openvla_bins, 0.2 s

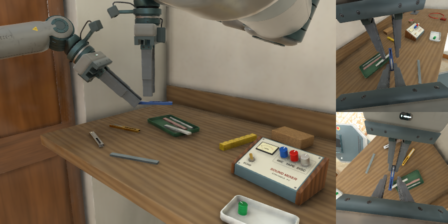R -50 -58 742, 0 96 28, 7 -28 96, 36. L -88 -31 754, 74 66 13, -7 28 -96, 13. Camera 292, 0 -96 -28

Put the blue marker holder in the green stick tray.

129 135 130 129 128 127 72 128 128 128 128 128 128 1
